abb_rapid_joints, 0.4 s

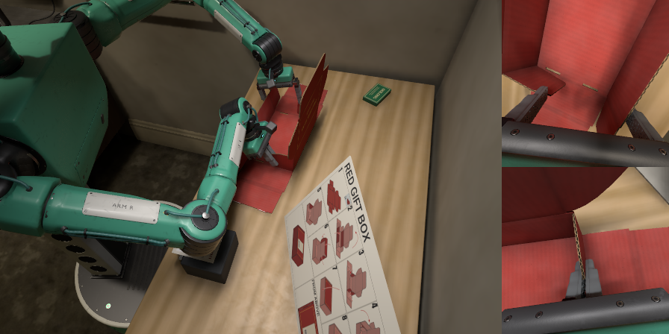R joints 67 2 -90 86 37 -95 103, 597 87 34, 49 -18 -86, -33 -94 1, 3. L joints 90 55 -108 99 79 -62 -54, 628 324 66, 22 -5 -98, -95 20 -22, 110. Torso joints 611. Base. Camera 618 -582 905, -9 59 -80, 100 3 -8
T_ROB_R: MoveAbsJ [67.3,1.9,-90.0,86.0,37.1,-95.5,103.0], vmax, fine, tool0;
T_ROB_R: g_MoveTo 2.8;
T_ROB_L: MoveAbsJ [90.1,54.8,-108.2,99.0,79.3,-61.5,-54.2], vmax, fine, tool0;
T_ROB_L: g_MoveTo 109.9;
Set_torso [610.6];
Set_base [0.0,0.0,0.0];

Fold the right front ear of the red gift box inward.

T_ROB_R: MoveAbsJ [67.3,1.9,-89.7,85.7,37.6,-95.4,102.6], vmax, fine, tool0;
T_ROB_R: g_MoveTo 4.9;
T_ROB_L: MoveAbsJ [89.5,53.7,-108.2,97.3,79.8,-61.7,-54.4], vmax, fine, tool0;
T_ROB_L: g_MoveTo 96.2;
